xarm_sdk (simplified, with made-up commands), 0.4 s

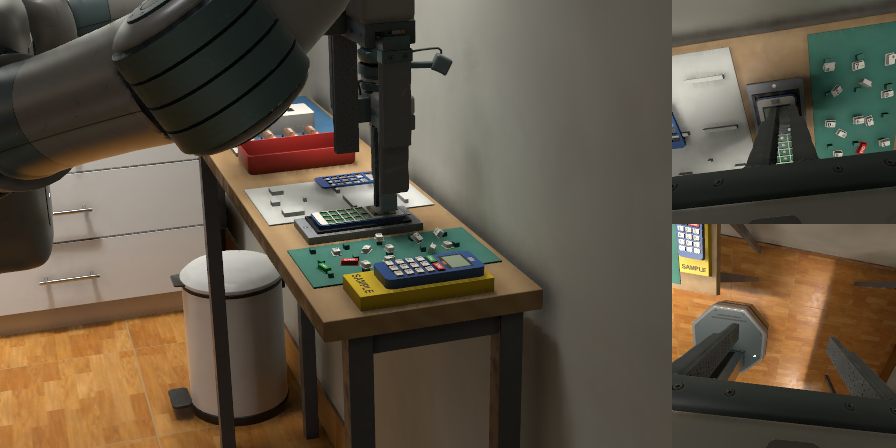R 417 -362 255, 0 0 -100, 0 -100 0, 128. L 604 123 39, 0 0 -100, -1 -100 0, 15. Camera 93 -1325 555, 27 90 -34, 95 -30 -3
right.set_servo_cartesian([416.7, -362.3, 254.9, -179.9, 0.1, 0.0])
right.set_gripper_position(850)
left.set_servo_cartesian([603.6, 122.9, 38.6, -179.9, 0.0, -0.6])
left.set_gripper_position(102)

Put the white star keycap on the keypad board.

right.set_servo_cartesian([416.9, -363.1, 254.3, -179.9, 0.1, -0.1])
left.set_servo_cartesian([636.9, 33.5, 36.7, -180.0, -0.2, 2.7])
